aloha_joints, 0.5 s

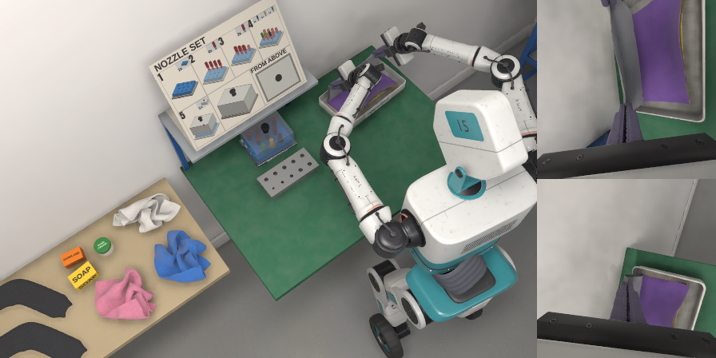R joints 103 21 -112 57 -86 47 -65, 757 -155 122, 60 14 -79, -77 -19 -61, 2. L joints 97 4 -97 59 63 -75 -17, 706 52 122, 60 15 -79, -77 -18 -62, 2. Torso joints 296. Base. Camera -368 665 1763, 45 -13 -88, -43 -90 -9
[1.684, 0.076, -1.688, 1.025, 1.094, -1.306, -0.298, 0.02, 1.795, 0.364, -1.955, 0.988, -1.500, 0.825, -1.127, 0.02, 0.296, 0.000, 0.000, 0.000]

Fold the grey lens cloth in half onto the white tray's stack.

[1.653, 0.112, -1.668, 1.140, 1.124, -1.362, -0.241, 0.01, 1.810, 0.436, -1.989, 1.143, -1.524, 0.859, -1.049, 0.02, 0.296, 0.000, 0.000, 0.000]
